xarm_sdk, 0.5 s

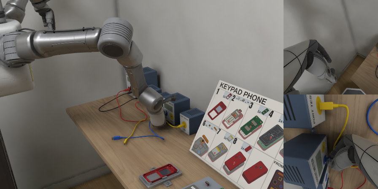R 640 -289 45, 59 78 -21, -10 -18 -98, 0, tips 18 48 132, 17 64 137, 7 49 68, -11 47 60. L 286 128 432, 5 -7 -100, -35 -93 4, 10, tips 17 -32 122, 18 -69 123, 7 -47 80, -11 -43 71. Base. Camera 5 -1395 670, 40 83 -38, 88 -46 -8
right.set_servo_cartesian([639.5, -288.7, 45.2, -101.9, -1.8, -36.4])
right.set_gripper_position(0)
right.move_thumb(18.3, 47.9, 132.4)
right.move_index(16.6, 64.2, 137.3)
right.move_middle(7.3, 48.8, 67.7)
right.move_ring(-10.7, 46.6, 59.9)
left.set_servo_cartesian([285.9, 128.2, 432.2, 177.6, -4.2, -20.6])
left.set_gripper_position(82)
left.move_thumb(16.6, -32.0, 122.5)
left.move_index(18.1, -69.1, 123.4)
left.move_middle(7.1, -47.4, 80.2)
left.move_ring(-11.0, -43.5, 71.0)
base.move(0.0, 0.0, 0.0)

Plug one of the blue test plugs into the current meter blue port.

right.set_servo_cartesian([650.5, -286.6, 47.2, -101.5, -2.0, -36.6])
right.move_thumb(24.1, 87.2, 107.6)
right.move_index(28.9, 11.1, 104.0)
right.move_middle(7.2, 48.5, 66.8)
right.move_ring(-10.7, 46.5, 59.9)
left.set_servo_cartesian([287.4, 128.2, 431.8, 177.5, -4.1, -20.6])
left.set_gripper_position(81)
left.move_thumb(16.7, -31.5, 122.5)
left.move_index(18.1, -68.9, 123.3)
left.move_middle(7.0, -47.5, 80.3)
left.move_ring(-11.0, -43.5, 71.1)
